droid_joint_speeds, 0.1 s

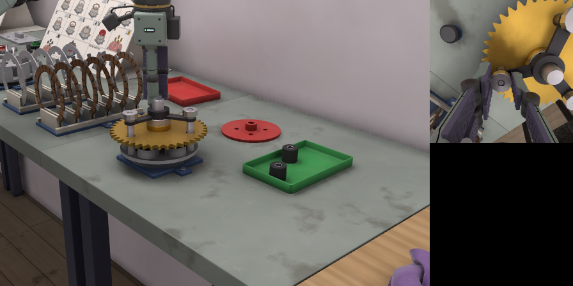R joints -24 106 72 115 68 99 142, 558 -244 110, 0 0 -100, -83 -56 0, 24. Torso joints 581. Base. Camera -193 -908 417, 76 53 -38, 58 -81 1

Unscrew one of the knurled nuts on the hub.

[-0.11, 0.38, 0.21, 0.00, -0.24, -0.36, -2.04, 0.90, 0.000, 0.000, 0.000, 0.00]
